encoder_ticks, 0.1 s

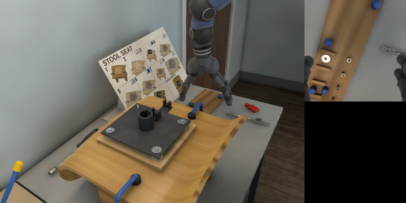R joints 22 129 -72 110 -43 24 -56, 188 -880 75, -8 6 -100, -79 60 10, 152, tips 0 -92 176, 15 90 178, -15 91 178. Torso joints 599. Base. Camera 601 -107 625, -21 -81 -54, -95 29 -7
2299,3514,1228,3296,1556,2317,1405,152,0,-92,176,15,90,178,-15,91,178,599,0,0,2048

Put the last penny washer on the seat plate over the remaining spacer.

2298,3517,1231,3302,1553,2318,1408,152,0,-92,176,15,90,178,-15,91,178,599,0,0,2048
